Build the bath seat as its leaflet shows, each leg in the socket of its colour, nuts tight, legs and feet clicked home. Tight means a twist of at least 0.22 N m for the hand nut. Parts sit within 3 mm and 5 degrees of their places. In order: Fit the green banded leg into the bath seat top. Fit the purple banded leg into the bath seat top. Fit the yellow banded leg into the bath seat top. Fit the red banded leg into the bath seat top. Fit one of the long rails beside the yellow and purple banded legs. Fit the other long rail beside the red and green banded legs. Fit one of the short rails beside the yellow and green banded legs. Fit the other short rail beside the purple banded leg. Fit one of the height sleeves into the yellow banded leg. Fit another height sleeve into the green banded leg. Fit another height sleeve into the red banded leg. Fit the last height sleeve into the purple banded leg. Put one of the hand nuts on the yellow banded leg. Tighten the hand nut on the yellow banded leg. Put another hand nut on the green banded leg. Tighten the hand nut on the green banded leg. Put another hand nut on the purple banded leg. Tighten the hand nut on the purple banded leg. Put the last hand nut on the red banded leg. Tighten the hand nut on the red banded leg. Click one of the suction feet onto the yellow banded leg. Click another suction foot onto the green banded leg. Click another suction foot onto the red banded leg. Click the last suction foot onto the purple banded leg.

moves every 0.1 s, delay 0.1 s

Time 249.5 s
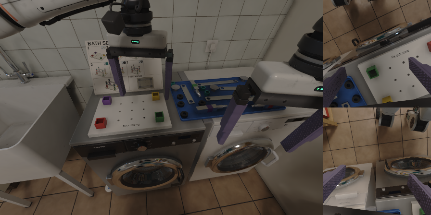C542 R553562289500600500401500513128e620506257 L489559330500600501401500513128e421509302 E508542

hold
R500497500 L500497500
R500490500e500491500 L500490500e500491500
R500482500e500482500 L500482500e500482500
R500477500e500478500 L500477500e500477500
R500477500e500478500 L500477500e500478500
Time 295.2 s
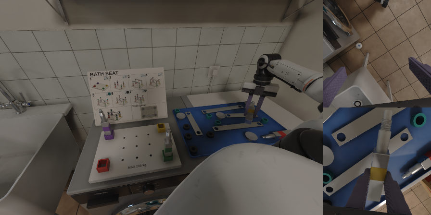C537 R615606375505599486585488449027e614542310 L401561243499600500473500404128e391515172 E454537

R484495508501481499500
R484495508501481499500
R484495507502481500500
R483495507502481500500
R483495508502482500500e498504501
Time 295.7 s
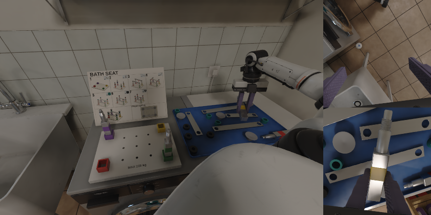C537 R606604379512599492598487482027e613541311 L401561243499600500473500404128e390515172 E454537

R483496508502482501500e498503503
R483496507502481502500
R483496507502481502500
R482496507502481502500
R482496507502482503500
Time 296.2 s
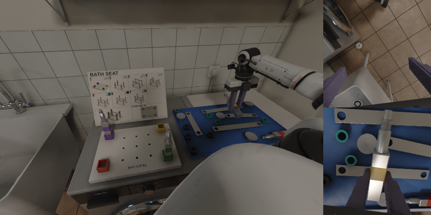C537 R596602383511599500598489517027e612542313 L401561243499600500473500404128e390515172 E454537

R481496506503482504500
R481497505503482504500
R481497505502482505500
R481496505502482506500
R480496505502482506500
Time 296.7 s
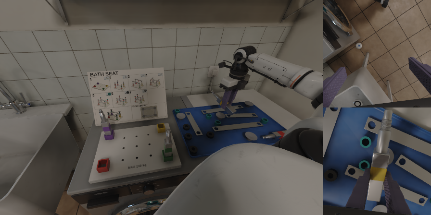C537 R586600386502600506587495550027e612541313 L401561243500600500473500404128e390515172 E454537

R480497504502482506500e498505502
R479497504502483507500
R478497503502483508500
R479497502501483508500
R479497502501483509500
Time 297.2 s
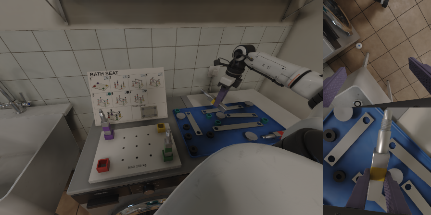C537 R573598388485599508563503578027e611542314 L401561243499600500473500404128e390515172 E454537

R478497501501484510500
R477497500501485510500
R476497499501485511500
R475496499501485512500
R476497498500485512500
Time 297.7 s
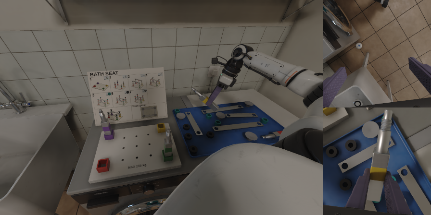C537 R562597388466594503538511592027e609542317 L401561243499600500473500404128e391515172 E454537

R476497496500486513500
R474497495500487514500
R473497494500488514500
R473497493500489515500
R472497492500490516500
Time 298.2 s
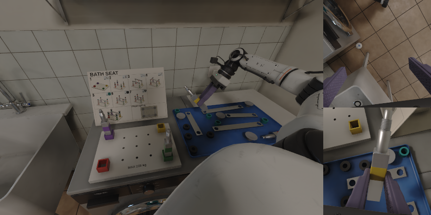C537 R547595386444583491510517598027e606541320 L401561243499600500473500404128e390515172 E454537

R471498490500490516500
R470499489500491517500
R468499488500493517500
R467498486500494518500
R466499484501495518500
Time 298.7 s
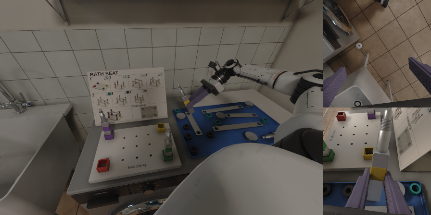C537 R531595380424562480488517598027e603541322 L401561243499600500473500404128e391515172 E454537

R463500482502497519500
R460501481503499519500
R459502481504501517500
R460504482504501515500
R466506486504502512500
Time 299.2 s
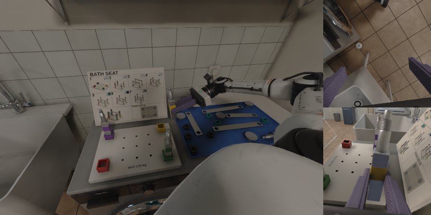C537 R507596369407532480481505598027e603542324 L401561243499600500473500404128e390515172 E454537

R474508490503502508500
R484506493502501504500
R493502496
hold
hold
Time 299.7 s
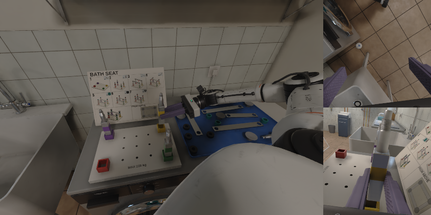C537 R499598366405525483482500598027e601542325 L401561243499600500473500404128e390515172 E454537

hold
R501504500
R501509499500499501500
R500511499
R500510500
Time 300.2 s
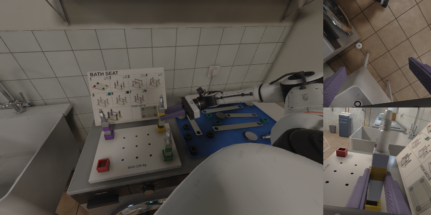C537 R500601366405524482481500598027e599542327 L401561243499600500473500404128e391515172 E454537

R500509500
R500508499
R500510500
R500513500
R501513501
